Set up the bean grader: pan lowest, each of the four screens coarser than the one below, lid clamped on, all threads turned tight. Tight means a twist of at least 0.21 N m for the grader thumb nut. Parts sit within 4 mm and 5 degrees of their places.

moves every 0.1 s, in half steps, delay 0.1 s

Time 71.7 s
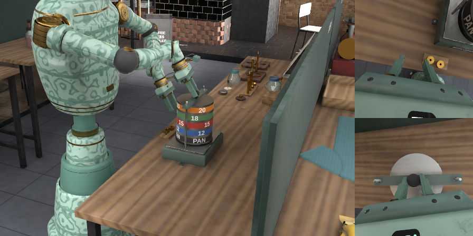C524 R522659674549586490479500402031e455607619 L500701739546587481461500408049e464619812

hold
hold
R500494500
R500474500
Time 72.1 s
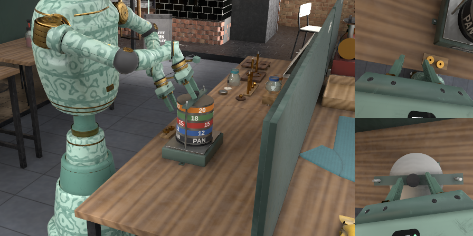C524 R522660673549587490479501402058e455607619 L500701739546587481461500408049e464619812

R497452503
R482446520500490500500
R465456542500480500500
R449488563500472500500
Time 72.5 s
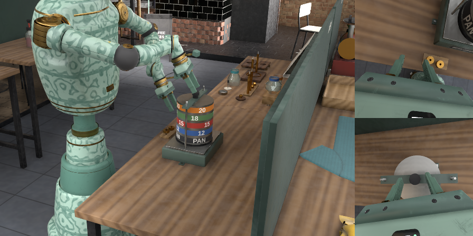C524 R521652675550586492481501402058e455603618 L500701739546587481461500408049e464619812

R439518577500466500496
R432538581498462501500
R429546578498462501500
R433558569500464500500
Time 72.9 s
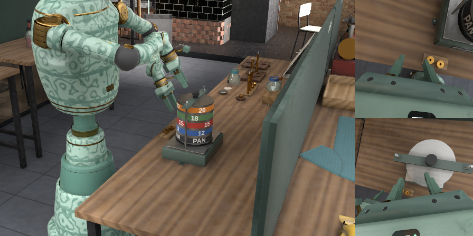C524 R509654690550587503505501400054e455605620 L500701739546587481461500408049e464619812

R440572558500464500496
R450588544500466500500
R459598534500470500500
R464604525500472500500
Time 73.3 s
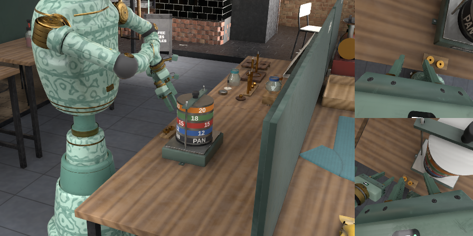C524 R496669702548587515530500405050e453615624 L500701739546587481461500408049e464619812

R467604520500472500500
R469604516500472500500
R471606515500474500497
R479604517500478500497
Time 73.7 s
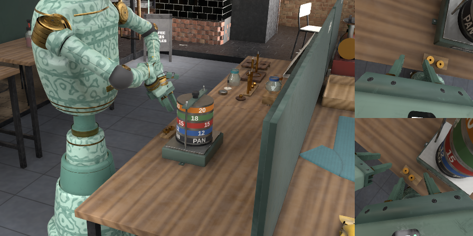C524 R489691707544587524549500413050e448626625 L500701739546587481461500408049e464619812

R491598518500482500500 L500500500
R504576516
R513552512
R510526507
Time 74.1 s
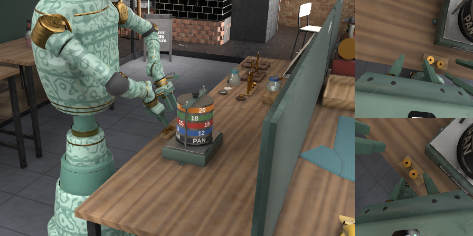C524 R487711711540587529560500420047e444634631 L500701739546587481461500408049e464619812

hold
hold
hold
hold
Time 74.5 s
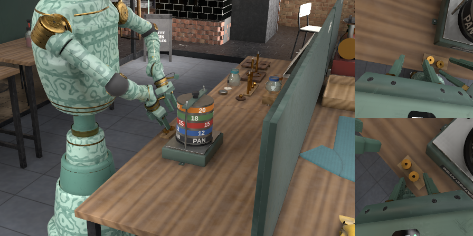C524 R488714712540587529560500420047e443635634 L500701739546587481461500408049e464619812

hold
R502500499
hold
hold
hold
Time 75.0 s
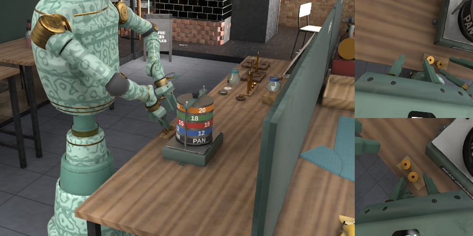C524 R488714712540587529559500420047e443635634 L500701739546587481461500408049e464619812

R497514503500498500500
R496526507
R502532509502498501500
R507528510
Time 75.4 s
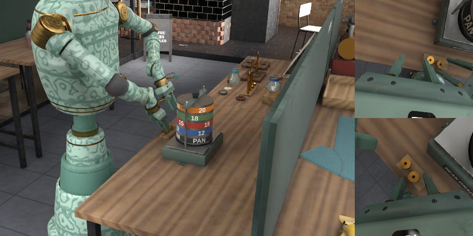C524 R488718713540587530560500420047e443636636 L500701739546587481461500408049e464619812

R507518506
hold
hold
R500498500501500498460
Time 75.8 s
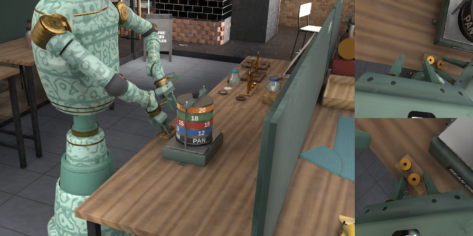C524 R489721714539587531561501420047e442637639 L500701739546587481461500408049e464619812

R500500500501500498460
R500500500500500500470
hold
R500496500
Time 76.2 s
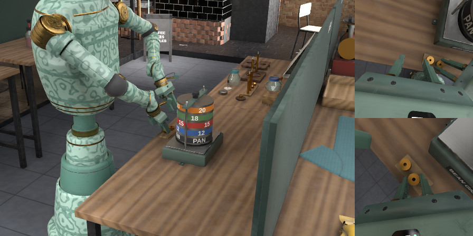C524 R489721714540586531561500421029e442637639 L500701739546587481461500408049e464619812

R498482499
R500464500
R500458500
R498462499
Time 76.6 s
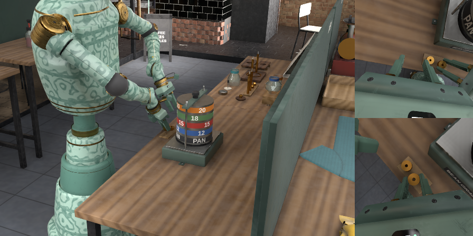C524 R489716714540586531561500420029e443636637 L500701739546587481461500408049e464619812

R498476499
hold
hold
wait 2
R499474496
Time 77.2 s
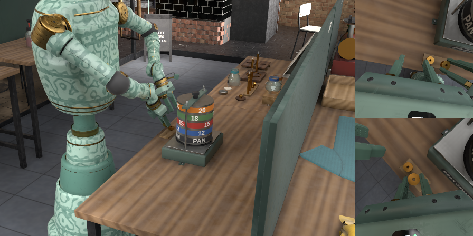C524 R489712714540587531561500420029e444634635 L500701739546587481461500408049e464619812

R501448490500502500500
R502428469500508500500e511474453
R503420451500512500500e511470439
R505414437500514500500e511462430
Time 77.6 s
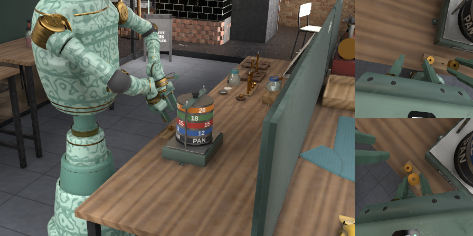C524 R489703711541586530559500419029e446630630 L500701739546587481461500408049e464619812

R506412433500516500500
R505412431500516500500
R503414428499518502500
R504416426499518502500
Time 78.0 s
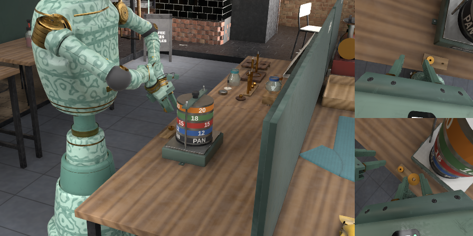C524 R491685697544586525550500413029e448622615 L500702739546587481461500408049e464619812

R506418425500518500500
R509422424500518500500
R512424420500518500500
R521430417499520502500
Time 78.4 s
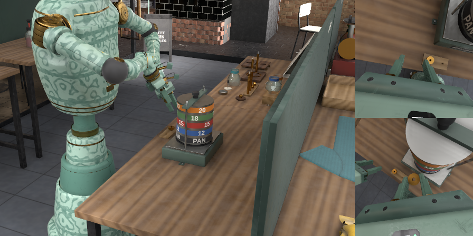C524 R492668682547586520538501408029e447610602 L500702739546587481461500408049e464619812

R528436412499520502500
R537442411500520500500
R541446412500520500500
R541458418500520500500
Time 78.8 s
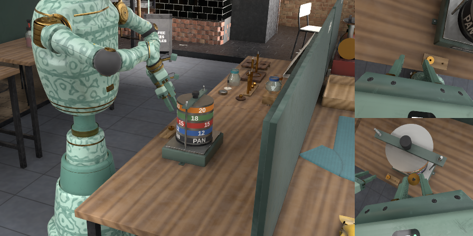C524 R497655664548587513525501403029e442600591 L500702739546587481461500408049e464619812

R538472430498516499500
R525500453498510499500
R513518477500506500500
R504518493
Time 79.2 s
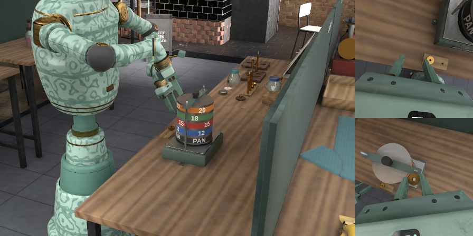C524 R505650650549587507514500401029e438595585 L500701739546587481461500408049e464619812

hold
hold
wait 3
R498500501
hold
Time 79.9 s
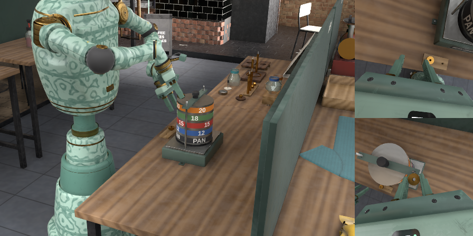C524 R506652649549587507513501401029e438597585 L500701739546587481461500408049e464619812

hold
hold
R513502504
R529506506
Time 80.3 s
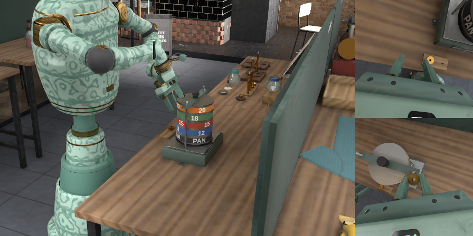C524 R506652649549587507513501401029e438597585 L500701739546587481461500408049e464619812

R531508507
R522508504
R510508503
R502510501
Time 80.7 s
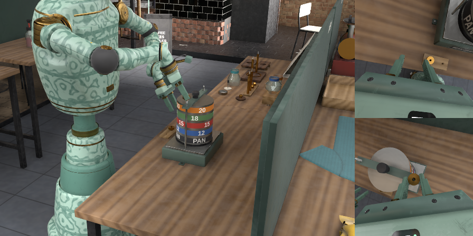C524 R511654650549587507513500401029e441598589 L500702739546587481461500408049e464619812

R500512500
R500514500
hold
hold
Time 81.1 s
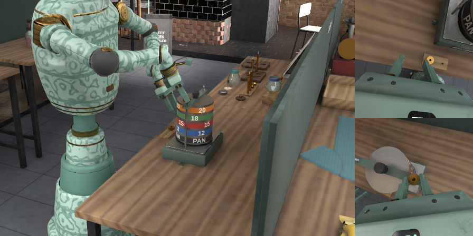C524 R512657650549587507513500401029e441600589 L500701739546587481461500408049e464619812

hold
R498504499
R498510499
R498514499
R500514500
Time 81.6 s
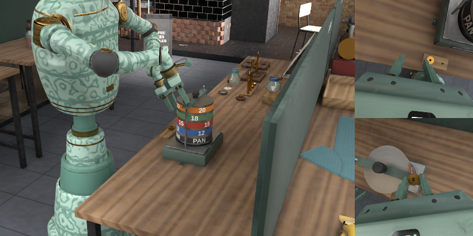C524 R511658650549587507513500401029e441601589 L500701739546587481461500408049e464619812

hold
R499506502500500500500
hold
hold
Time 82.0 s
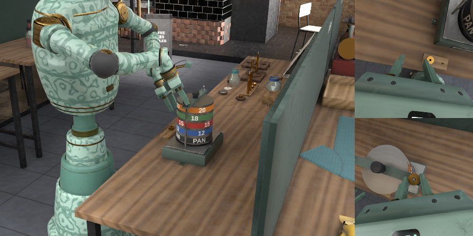C524 R512659650550586506513500401029e440602589 L500701739546587481461500408049e464619812

R499506502500500500519
hold
hold
R500500500
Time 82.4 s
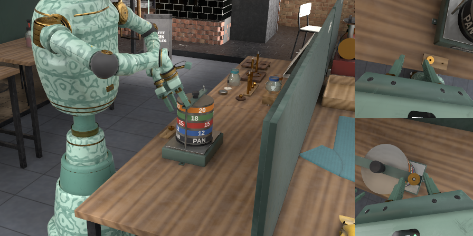C524 R512660650550587507513500401048e440602589 L500702739546587481461500408049e464619812

R498484499 L494502492
R498460499 L485508479
R497440487499500502500 L473516461
R494434463500502508500 L463522448
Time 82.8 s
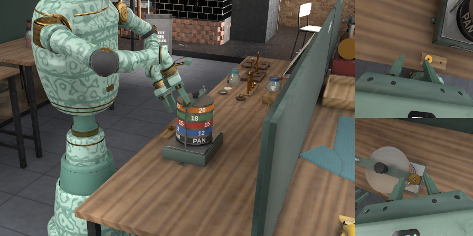C524 R511655650550586507513500401048e441600589 L498703736546587481461500408049e464621811

R489440449499504510500 L460528441
R489454449499504510500 L466532443
R493474465 L481532455
R498488483 L499532475
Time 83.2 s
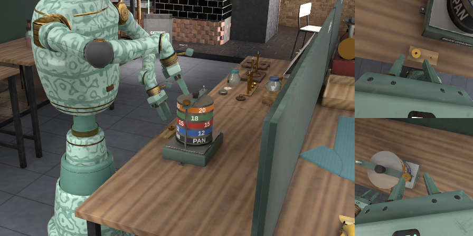C524 R510644640544589505510500401048e437591584 L491709725546587481461500408049e462634804

L507524490
L505510497498500499500
hold
hold
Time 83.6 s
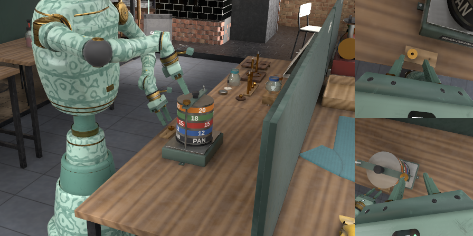C524 R510643639544590505510500401048e437590583 L492713723546587481461500408049e461638800

hold
L509512498
L519526497
L524532496
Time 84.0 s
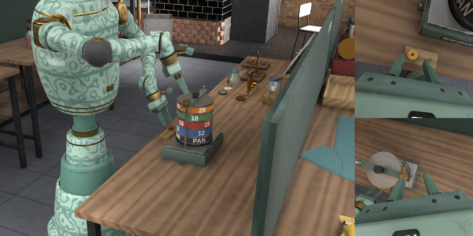C524 R510643639544590505510500401048e437590583 L493715722546587481461500408049e461639800

L522528496
L513516497
hold
L500498500
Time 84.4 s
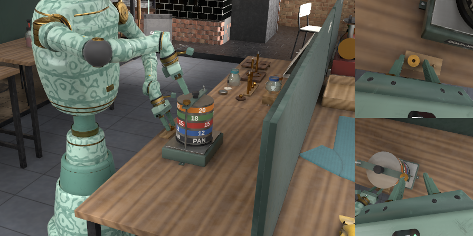C524 R510643639544590505510500401048e437590583 L497720722546587481461500408049e462640797

L500498500500500500460
L500498500500500500460
L500500500500500500460
L500500500500500500490
L499496502500500500490
L499480502500500500490
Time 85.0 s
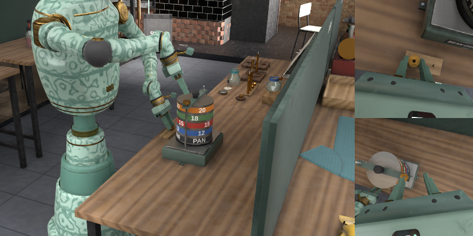C524 R510643639544590505510500401048e437590583 L497719722546587481461500408029e462640797

L500464500
L500458500
L498462499
L498476499
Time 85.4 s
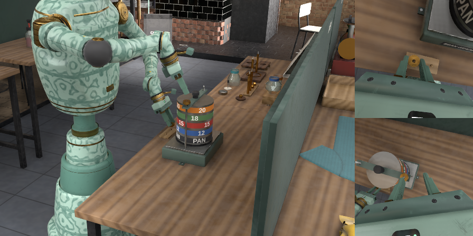C524 R510643639544590505510500401048e437590583 L497714722546587481461500408029e463638799

hold
hold
hold
L503476497
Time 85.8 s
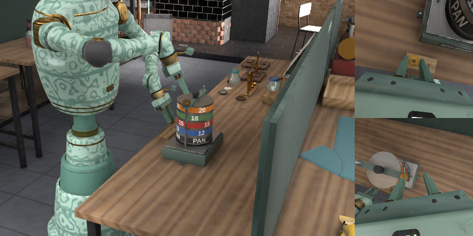C524 R510644639544590505510500401048e437590583 L497711722546587481461500408029e464637799

L508448494
L523426486
L538414475
L546408467
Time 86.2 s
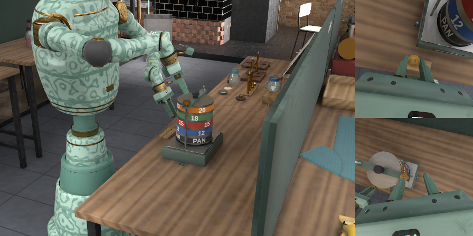C524 R510643639544590505510500401048e437590583 L500699720546587481461500408029e466635800

L547408465
L547406465
L547404465
L547406465
